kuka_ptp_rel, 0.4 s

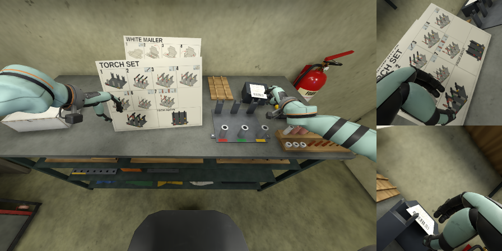R joints 43 77 -47 101 6 -39 101, 632 -379 103, 64 -2 -77, 77 -2 64, 34, tips 12 16 105, 18 62 106, 4 62 106. L joints 78 100 -65 132 93 -54 51, 452 255 174, 8 -4 -100, -90 42 -9, 34, tips 12 -16 105, 18 -63 106, 3 -63 106. Torso joints 230. Base. Head 0 43. Camera 149 -1 488, 63 0 -78, 0 -100 0

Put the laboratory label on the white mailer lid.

R: PTP_REL {A1 0.10, A2 -0.45, A3 -0.07, A4 -0.58, A5 0.01, A6 0.02, A7 0.04}
R: GRIP(33.7)
L: PTP_REL {A1 0.04, A2 -0.20, A3 -0.02, A4 -0.13, A5 -0.02, A6 -0.14, A7 0.08}
L: GRIP(33.5)
